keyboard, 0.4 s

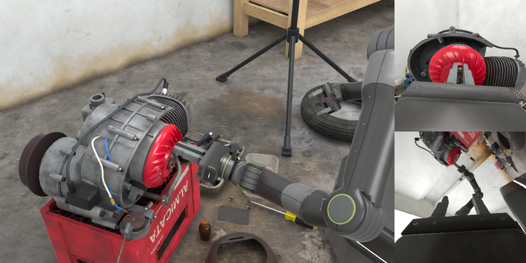R 391 802 1279, -63 -23 -74, 38 74 -56, 58. L -74 672 877, -90 -19 39, 38 8 92, 12. Camera 1117, -2 58 82, 100 4 0

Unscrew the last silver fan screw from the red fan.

L> a1 s4 i21 e4 l9 z15
